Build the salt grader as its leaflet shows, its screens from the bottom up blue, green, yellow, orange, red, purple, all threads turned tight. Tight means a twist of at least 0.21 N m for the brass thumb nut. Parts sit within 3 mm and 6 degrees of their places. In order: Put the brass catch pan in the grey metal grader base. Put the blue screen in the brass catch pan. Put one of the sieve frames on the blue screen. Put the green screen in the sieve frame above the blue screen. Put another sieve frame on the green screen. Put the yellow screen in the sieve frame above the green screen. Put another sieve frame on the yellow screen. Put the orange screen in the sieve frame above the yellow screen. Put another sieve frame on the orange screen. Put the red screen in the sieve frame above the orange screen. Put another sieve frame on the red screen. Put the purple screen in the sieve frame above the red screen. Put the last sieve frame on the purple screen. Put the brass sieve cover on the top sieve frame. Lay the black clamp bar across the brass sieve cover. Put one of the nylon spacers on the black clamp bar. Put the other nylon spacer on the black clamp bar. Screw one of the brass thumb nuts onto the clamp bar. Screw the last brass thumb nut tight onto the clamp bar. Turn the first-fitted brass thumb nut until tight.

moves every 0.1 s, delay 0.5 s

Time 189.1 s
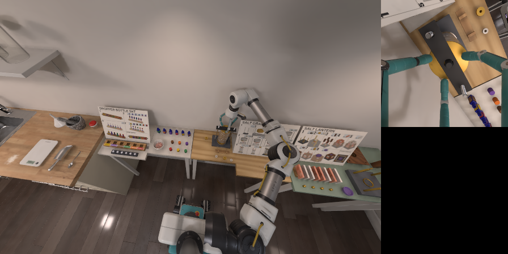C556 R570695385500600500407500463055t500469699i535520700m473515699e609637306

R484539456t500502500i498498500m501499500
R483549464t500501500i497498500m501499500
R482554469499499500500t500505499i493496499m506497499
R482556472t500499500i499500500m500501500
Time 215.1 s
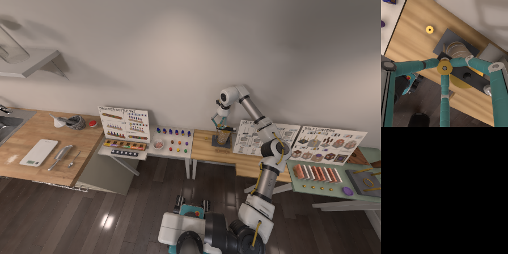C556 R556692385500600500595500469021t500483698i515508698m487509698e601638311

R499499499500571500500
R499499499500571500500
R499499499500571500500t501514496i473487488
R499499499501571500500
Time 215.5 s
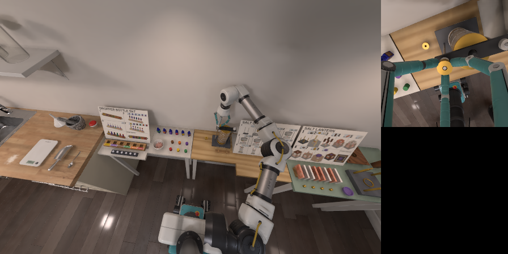C556 R556692385500600500524500403021t500483697i515508698m487509698e602637310

R499499499501571500500e501495498
R499499499500571500500
R499499498500571501500
R499499498500571500500t501511497i479490491m518491493
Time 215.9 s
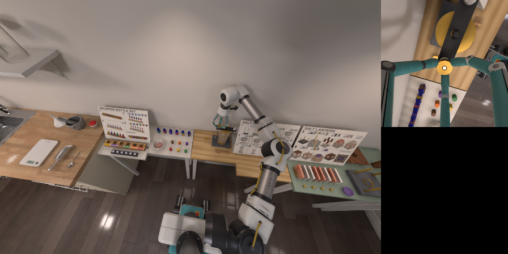C556 R556692385500600500439500421021t500482697i515508698m487509698e602636310

R499499498500571500500t500504499i492496497m507497498
R499499498500569500500t500499500i501500500m500501500
R498499498500549500500t500499500i501500500m500501500
R498499498500525500500t500498500i501501500m499501500
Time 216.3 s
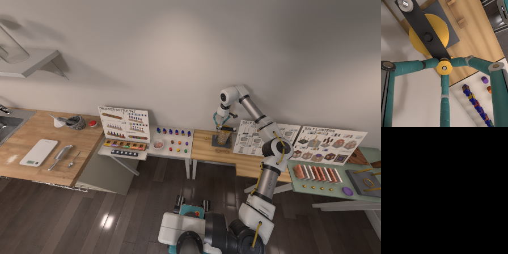C556 R556692385500600500401500488021t500482698i515508698m487509698e602635310

hold
Rt500499500
R499499499t500501500
R499499499500497500500m500499500
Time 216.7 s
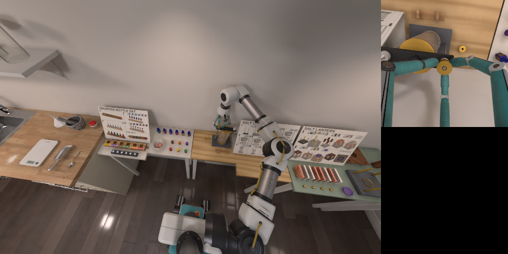C556 R556692385500600500427500568024t500481698i516509698m485510698e602634310

R499499499500477500500m500498499
R499498499500453500500m500499500
R499498499500436500500
R499498499500431500500
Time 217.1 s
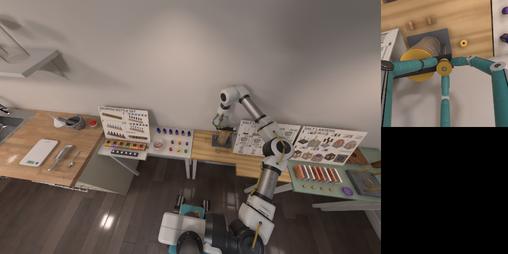C556 R556692385500600500436500577027t500480698i517510698m484511699e602634310

R499499499500430500500m502500499
R499499499500429500500
R499499499500429499500
R498499498500429499500m501500500
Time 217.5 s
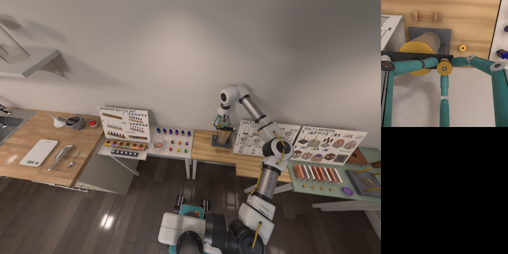C556 R556692385500600500408500539026t500480698i517510698m483510699e602635310

R498498498500429500500i500499500
R499499499500429500500
R499499499500429500500
R499499499500429500500
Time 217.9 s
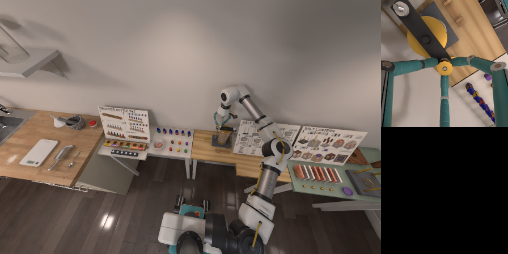C556 R556692385500600500412500453027t500480698i517510698m483510698e602636310

R499498499500429500500
R498498499500429500500
R499498499501429500500
R499499499500429500500
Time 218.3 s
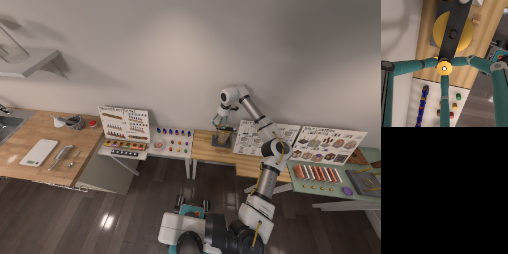C556 R556692385500600500494500400026t500480698i517510698m484510698e602637310

R499499499500429500500
R498499499500429499500
R499499499500429500500e500500500
R499499499500429500500
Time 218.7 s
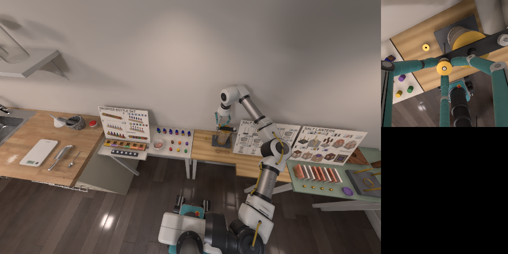C556 R556692385500600500574500433026t500480698i517510698m484510698e602638311

R499498499500429500500
R499498499500429500500
R498498499500429500500
R498499499500429500500t500497501i500501501m499500501
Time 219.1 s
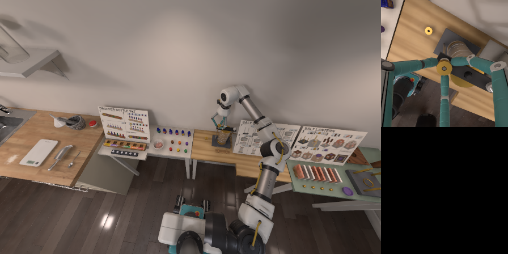C556 R556692385500600500599500517026t500480698i517510698m484510698e602638311

R499499499500429500500i498499501m498501501
R499499499500432499500t500497501i497499501
R499499499500452499500t500501500i497498499m503498499
R498499498500476500500t500510497i488493495m513492495
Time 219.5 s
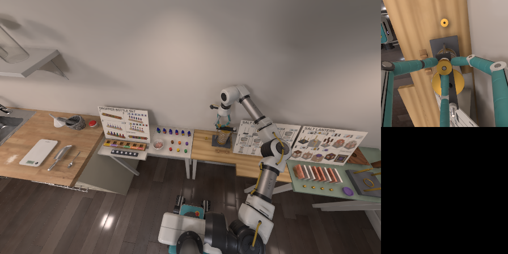C556 R556692385500600500558500582026t500480698i517510698m484510698e602638311

R498499498500493500500t500518495i479487491m522487492
Rt500517494i477486489m524486490
Rt500510497i484489493m517491494
R498498498500503500500t500512496i481487491m520490492
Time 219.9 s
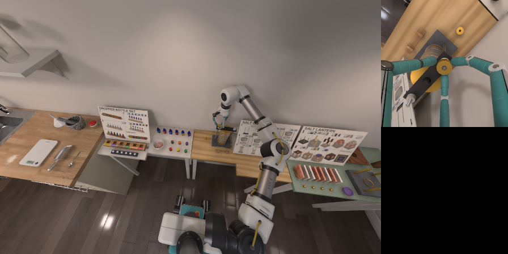C556 R556692385500600500477500597026t500478699i515510699m484510699e602639311

R498498499500522500500t500514496i478486491m523489491
R498498499500546500500t500515495i477485490m524488490
R498498498500563500500i476486490
R498498498500570500500
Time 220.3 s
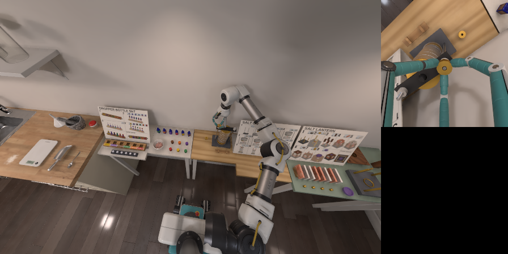C556 R556692385500600500474500597021t500483697i514509698m485508698e602639310

R498498499500571500500e500497499
R498498499501571500500
R498498499501571500500
R498498499501571500500
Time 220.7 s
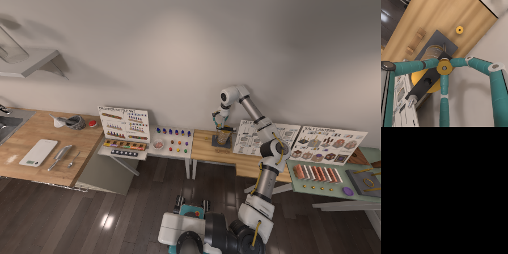C556 R556692385500600500531500595021t500483698i514509698m486508698e601639311

R498498499500571500500
R498498499500571500500
R499498500500571500500
R499498500501571500500
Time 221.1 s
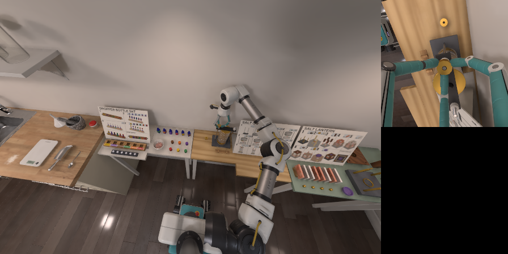C556 R556693385500600500594500535021t500483698i514509698m486508698e602638311

R499498500501571500500
R499498499501571500500
R499498500500571500500m524489490
R499498500500571500500e500495498
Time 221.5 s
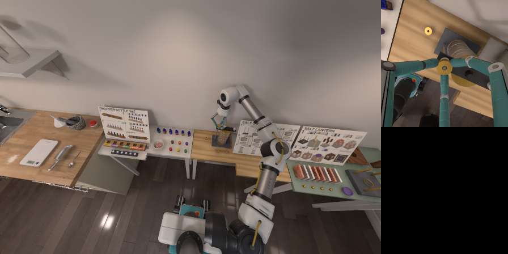C556 R556693385500600500586500448021t500483698i514509699m486508698e601638311

R499498499500571500500
R500498499501571500500
R500498499500571500500t500514495i475487489
R500498499500572500500
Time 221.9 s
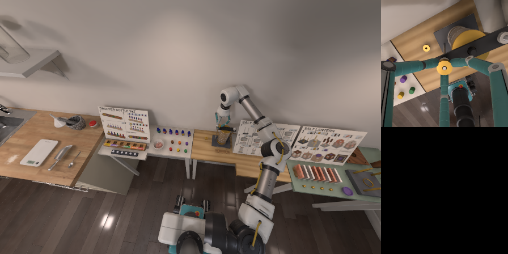C556 R556693385500600500513500401021t500483697i514509699m486509698e602638311

R499498499500572500500
R499498498500571500500
R499498498500571500500
R499498498500571500500t500511497i480490492m519490493
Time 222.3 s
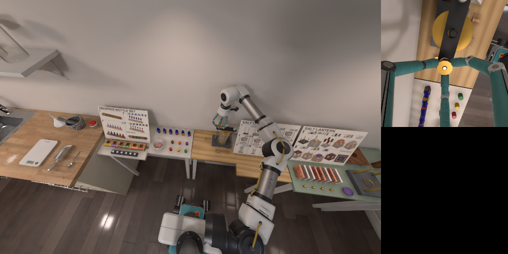C556 R556692385500600500430500428021t500483697i515509699m486509698e602635310

R499498498500571500500t500504499i492496498m508496498
R499498498500568500500t500499500i501500500m500501500
R499498498500548500500t500499500m499501500
R498499498500525500500t500498500i501501500
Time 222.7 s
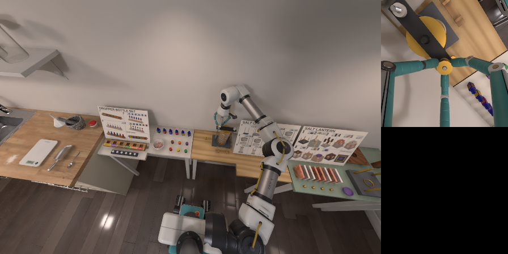C556 R556692385500600500400500499021t500483697i514509699m486509698e602635309

R498499499m499500500
hold
Rt500501499m500499499
R499499499500497500500t500502500
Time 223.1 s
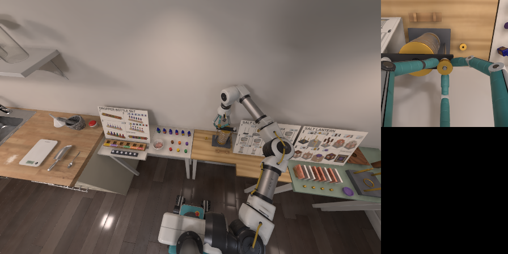C556 R556692385500600500433500575025t500481698i517510699m485511699e602634309

R499499499500477500500t500501500
R498499499500453499500t500501500
R498499499500436499500
R498499499500431500500
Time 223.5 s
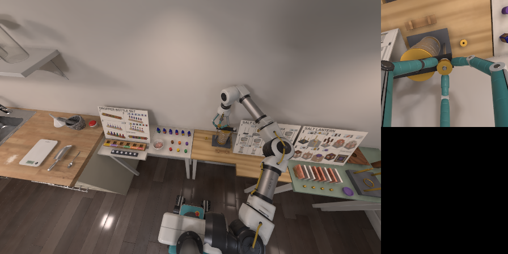C556 R556692385500600500436500577026t500480697i517510699m484510698e602634310

R499498498500429500500
R499498499500429500500
R498499499500429499500
R498499499500429499500m501501500
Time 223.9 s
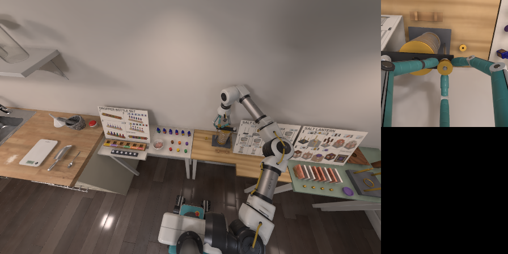C556 R556692385500600500404500529026t500481698i517511699m483510698e602635310

R498499498500429500500
R499499499500429500500
R499499499500429500500e501499499
R499498499500429500500
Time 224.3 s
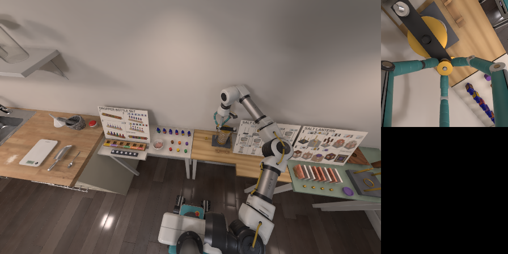C556 R556692385500600500412500452026t500481697i517511699m483510698e602636310

R498498499500429500500
R498499498500429500500
R499499499500429500500
R499499499500429500500
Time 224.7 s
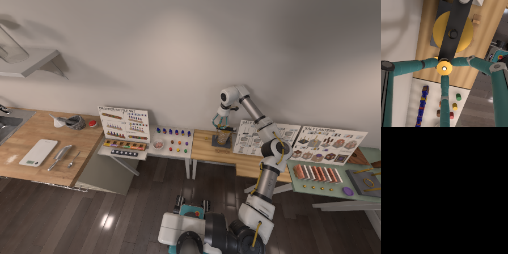C556 R556692385500600500483500402026t500481698i517511699m484511698e602637310

R499499499500429500500
R498498499500429500500
R499498499500429500500
R499499499500429500500
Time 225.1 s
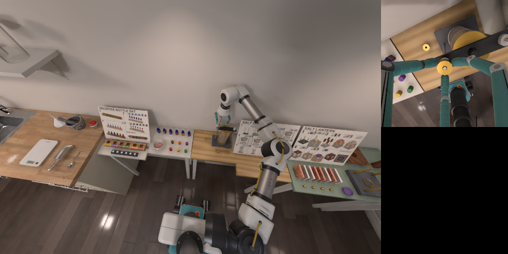C556 R556692385500600500566500425027t500481698i517511699m483511698e602637310

R499499498500429500500
R499499499500430500500
R499499499500430500500
R499499499500429500500t500495502i499498500m499500501
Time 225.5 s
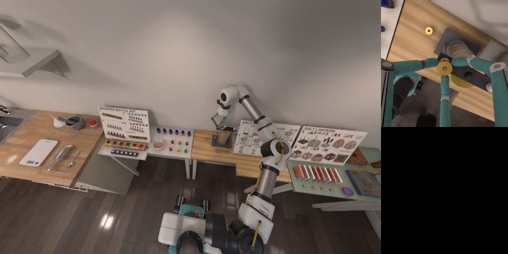C556 R556692385500600500599500517027t500481697i517511699m483511698e602638311

R499499499500429500500t500496502i500499500m497500501
R498499499500432500500t500504499i491494497m507495498
R498498498500451499500t500515496i482489493m518490494
Rt500520493i475485489m524486490
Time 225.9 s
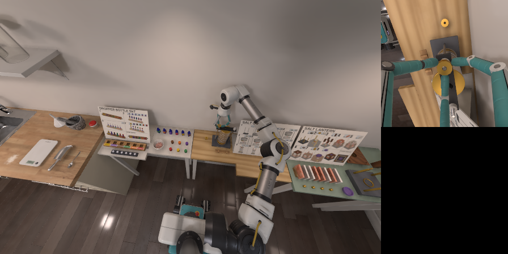C556 R556692385500600500549500587027t500481698i517511699m483511698e602639311

Rt500514495i480486491m520490492
R499498499500499500500t500509498i485488494m516494495
Rt500508498
hold
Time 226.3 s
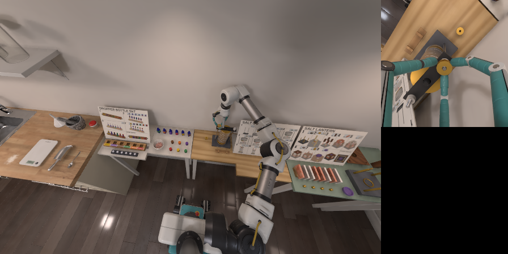C556 R556692385500600500481500598022t500482698i514510699m484508698e602639311

R498498498500503500500
R498498498500522500500
R498498498501546500500
R498498499501563500500t500510497i482489493m517493494
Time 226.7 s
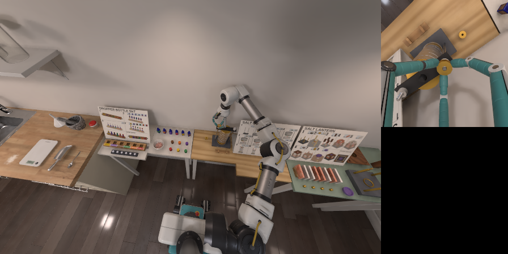C556 R556692385500600500474500597021t500482698i514509699m485507698e602639311

R498498499501569500500t500512496i479488492m519491493e500496499
R498498499500571500500t500515495i477486490m521490491
R498498499500571500500i476486489m522489490
R498498499500571500500
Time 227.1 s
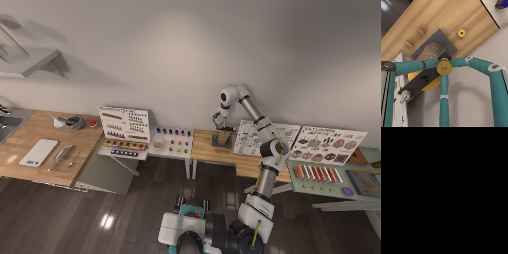C556 R556692385500600500510500600022t500482698i515509699m486508698e602639311

R498498499501571500500
R498498499501571500500
R498498499501571500500
R498498499501571500500
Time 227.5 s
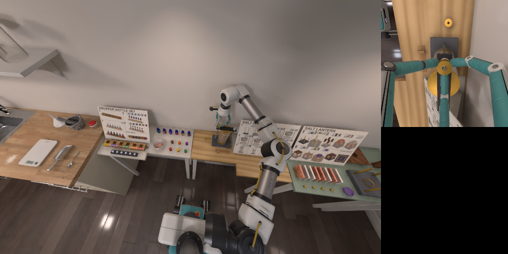C556 R556691384501600500584500555021t500483698i514509699m486508698e601637310

R499498499500571500500
R499498499500571500500
R499498499500571500500
R499498499501571500500
